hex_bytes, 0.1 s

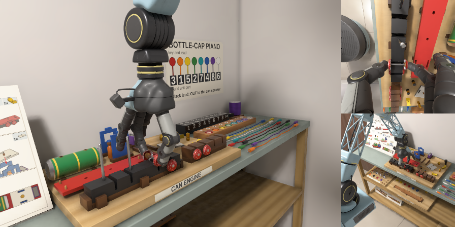R -54 191 525, -5 100 5, -68 -7 73, 45, tips 0 -36 175, 30 98 176, 0 32 177, -30 95 176. Camera 280, -1 19 98, 100 6 0

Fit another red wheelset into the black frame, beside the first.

8017FD83E8007FF80ECD5800800800800800800800800800800800800
